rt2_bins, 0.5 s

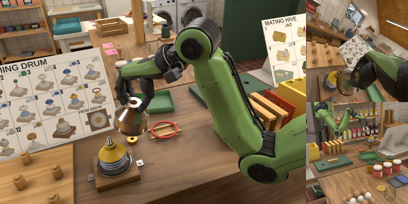R 580 -189 1084, 27 -3 -96, 96 -10 27, 33, tips 15 24 124, 22 71 125, 4 73 125, -13 66 121. Base. Camera 333 196 1362, 38 -76 -52, -91 -41 -7

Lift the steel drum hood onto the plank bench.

0 90 103 68 133 168 98 207 128 128 128 128 128 128 128 128 128 128 128 128 128 128 128
